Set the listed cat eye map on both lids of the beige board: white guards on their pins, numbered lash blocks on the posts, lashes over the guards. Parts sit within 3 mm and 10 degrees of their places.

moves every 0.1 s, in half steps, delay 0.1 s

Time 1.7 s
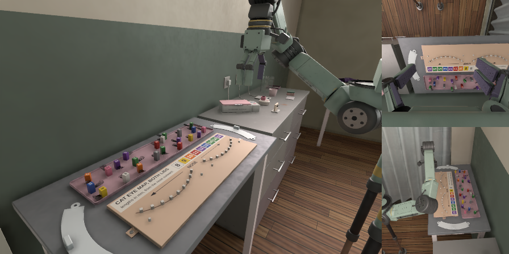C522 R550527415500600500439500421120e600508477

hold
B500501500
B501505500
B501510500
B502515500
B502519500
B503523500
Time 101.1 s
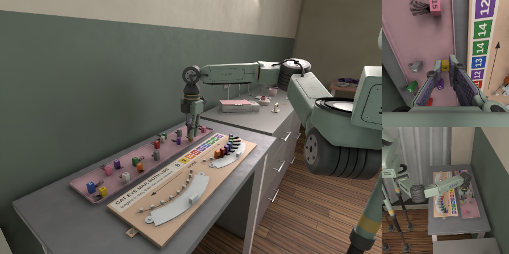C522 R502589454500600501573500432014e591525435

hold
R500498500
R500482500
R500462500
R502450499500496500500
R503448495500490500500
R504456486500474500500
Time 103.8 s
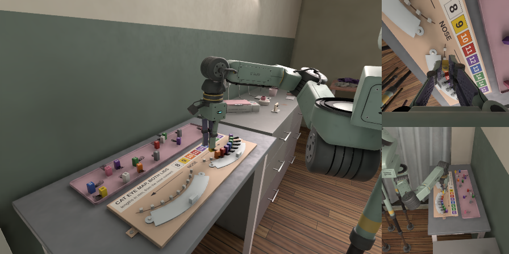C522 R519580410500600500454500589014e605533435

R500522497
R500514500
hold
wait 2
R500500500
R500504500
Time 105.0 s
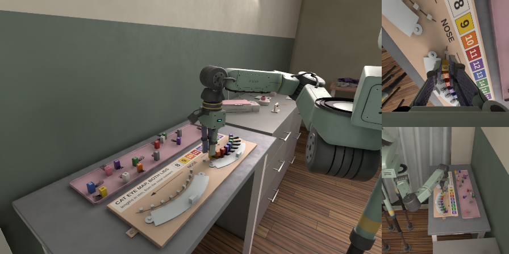C522 R519586410500600500452500588014e605536436

R500510500
R500508500
hold
hold
R500500500500500500510
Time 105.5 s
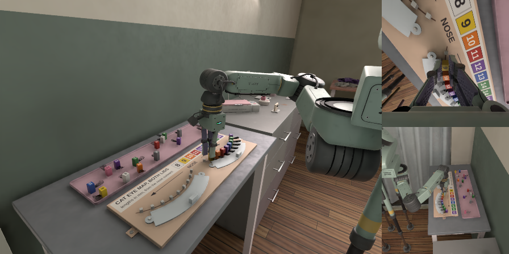C522 R519587410500600499452501588014e605537436

R500500500500500500509
hold
hold
hold
R500494500
R500482500
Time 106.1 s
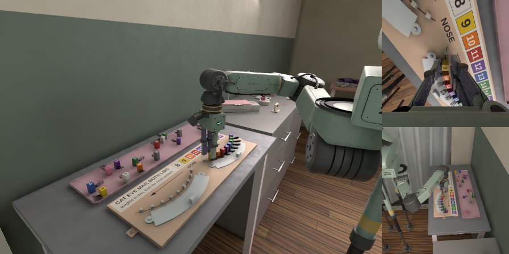C522 R519587410500600499452501588024e605537436

R499474498500502500500
R495470497500508500500
R480472491500522500500
R463478486500540500500
R443490477500562500500
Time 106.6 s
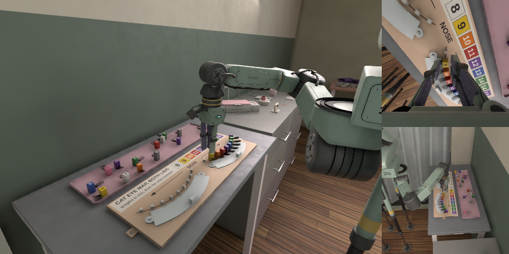C522 R516581409500600499461501592024e600531436

R425496469500584500500
R415500463500594500500e411452496
R413498463501598502500e403482499
R414500465501598502500e405494498
R413500463500600503500e400506495
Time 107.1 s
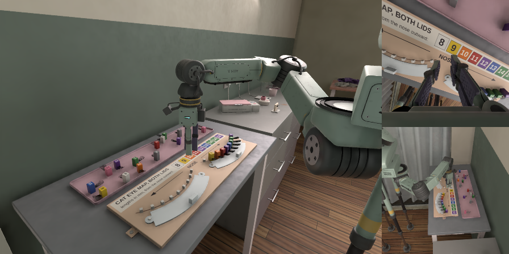C522 R497580401500600500535500594024e577523435

R413500463501600502500e406494487
R415500463501598502500e408504485
R413500463501598502500e408504480
R413502463498600501500e412496472
R411500464500600503500e415496466
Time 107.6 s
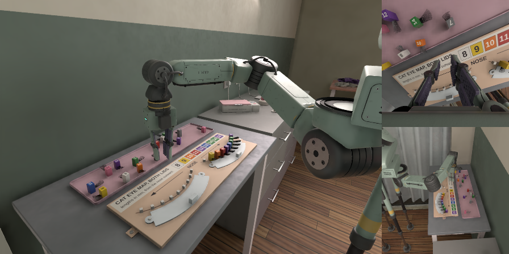C522 R474580391500600500594500533024e553523430

R415498466501598502500e418506466
R424502467501588502500e425506466
R437508474500572500500
R458508483501550502500
R475510489500530503500
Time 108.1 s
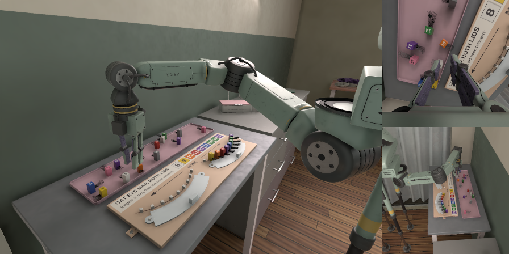C522 R454581383501600501590499457024e536523421

R489510496500514503500
R496510498
R500506500
hold
hold
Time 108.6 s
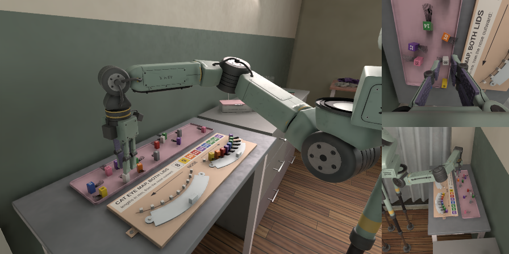C522 R453583382500600501587500451023e535523421

hold
R501512502
R501524502
R501530502
R500524500
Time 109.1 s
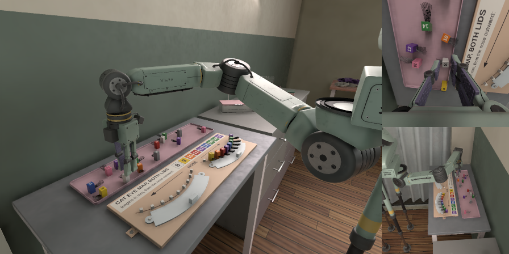C522 R453586383500600500587500452024e535525422

R500516500
R500510500
hold
hold
R500500500
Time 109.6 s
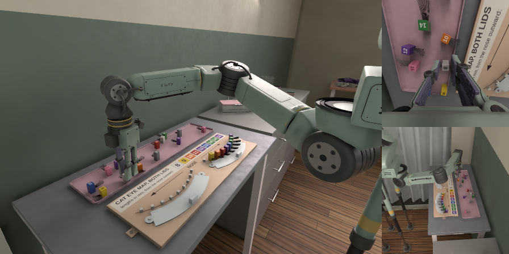C522 R453589383500600501588500452023e535526422

hold
R500500500500500500485
hold
hold
hold
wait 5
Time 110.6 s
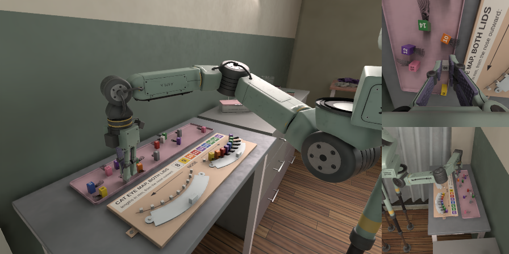C522 R453589383500600501588500452014e535526422

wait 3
R500498500
R500482500
R500464500
R504450502500496500500
R508448504500490500500
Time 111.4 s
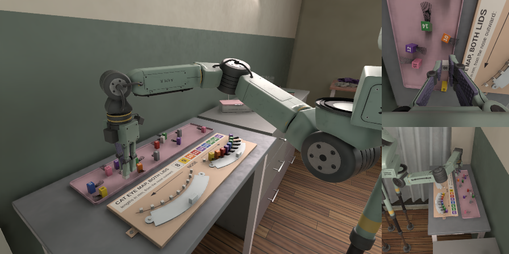C522 R454583383500600501588501452014e535523421

R520454509500474500500
R537466514502458499500
R556482524500434500500
R571494530499418498500e561520540
R578500535499410498500e567532543
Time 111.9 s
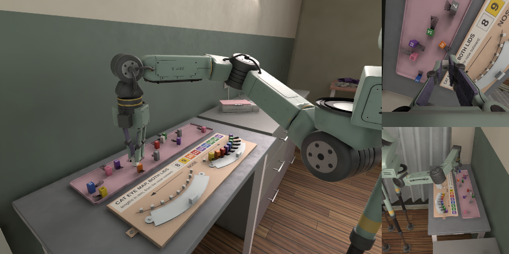C522 R464575387499600500600501494014e546522427

R579500533500406497500e570534541
R579500533502406499500
R578502532500406497500
R578502532499408498500
R578500532499406498500e579510518
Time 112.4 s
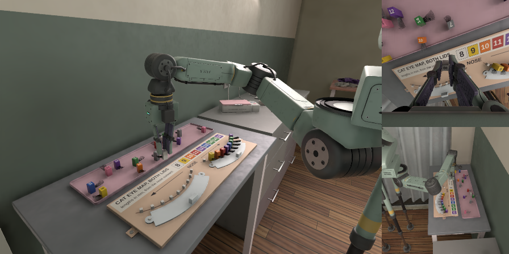C522 R484575396499600500572501570014e564531436

R578500532502408499500e583502512
R578500532502408499500e588492506
R578500532499406498500e586504504
R575502531499410498500e587494496
R566508526499420498500e576508497
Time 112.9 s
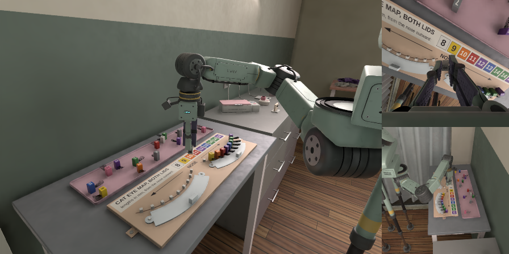C522 R504575404499600499499501600014e587531437

R552516522502436499500
R531524513502460499500
R519530508502476499500
R508528504499490498500
R501522502
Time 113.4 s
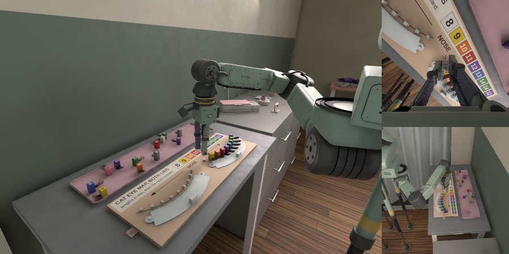C522 R512581407500600500465500594014e596536438

R500512500
hold
R500500500
hold
hold
R500504500
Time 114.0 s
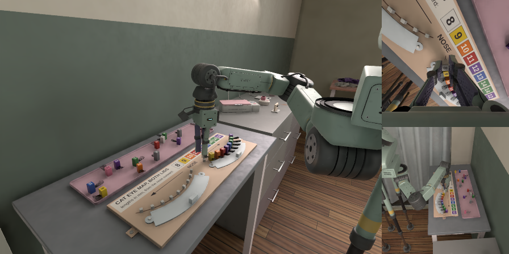C522 R512583407500600499465501594014e596537438

R501508502
R500510503
R498510501
R500512500
R500512500
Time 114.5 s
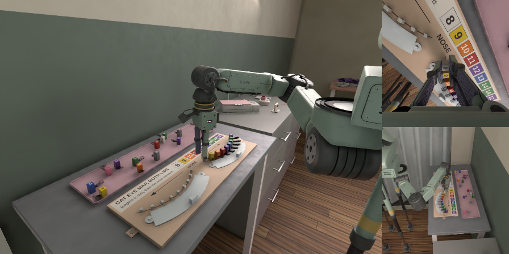C522 R512585408500600499465501594014e596538438

R500512500
R500510500
R500508500
hold
hold
R500502500500500500510
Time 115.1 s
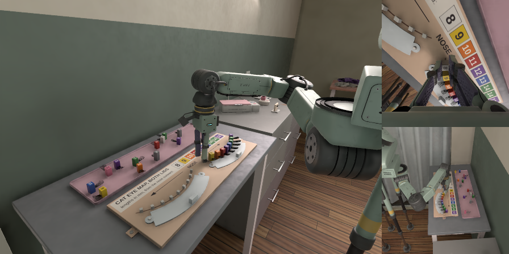C522 R512587408500600499466501594014e596539438

R500502500500500500509
hold
hold
R500496500
R500488500
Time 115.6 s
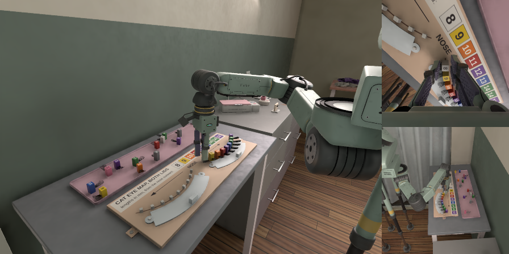C522 R512588408500600499466501594023e596539438

R500478500
R498472501500504500500
R494470508500510500500
R483474517500526500500
R475482526500544500500
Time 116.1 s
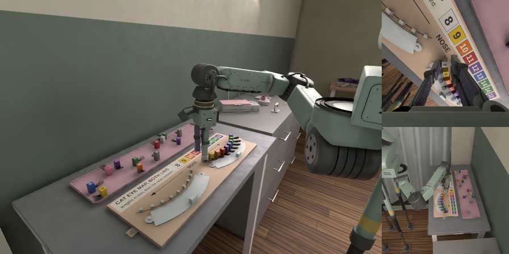C522 R511581409500600499470501595023e595535438

R461492540500566500500
R453498549500582500500
R446500554500590500500
R446500554503592500500
R448500553503588500500
